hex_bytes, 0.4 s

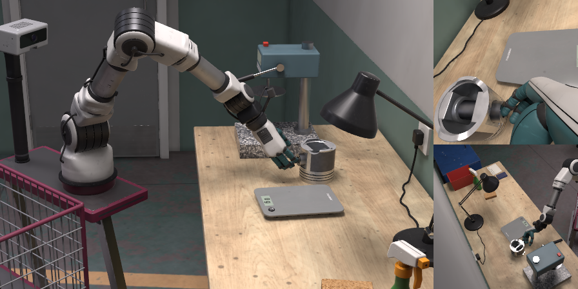R 226 814 1966, 57 60 57, 26 52 -81, 49, tips 15 15 124, 23 81 126, 4 78 125, -12 78 122. Camera 894, 0 37 93, 100 -1 0

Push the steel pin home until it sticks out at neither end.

8438238258008008007DD8008008007EC7E07FE800800800800800800
